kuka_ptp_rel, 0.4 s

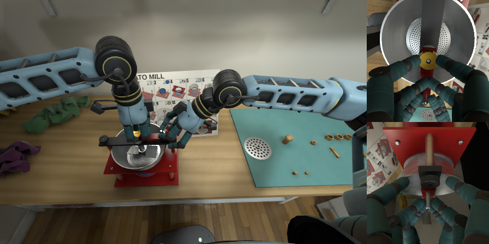R joints 94 53 -90 127 -79 49 78, 392 -7 1056, 8 67 -74, -99 12 0, 50, tips 19 -33 131, 19 33 131, -19 12 132, -19 -13 131. L joints 105 32 -90 110 -76 93 76, 401 66 1066, -1 0 -100, 100 -3 -1, 18, tips 19 18 129, 19 -16 130, -19 -5 126, -19 5 127. Torso joints 714. Base. Camera 131 -14 1411, 64 -11 -76, -16 -99 0

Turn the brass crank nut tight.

R: GRIP(50.6)
R: SET_middle({middle_x 0.0, middle_y 4.5, middle_z -0.5})
L: PTP_REL {A1 -3.07, A2 2.25, A3 3.69, A4 3.65, A5 -1.42, A6 2.34, A7 -43.50}
L: GRIP(2.8)
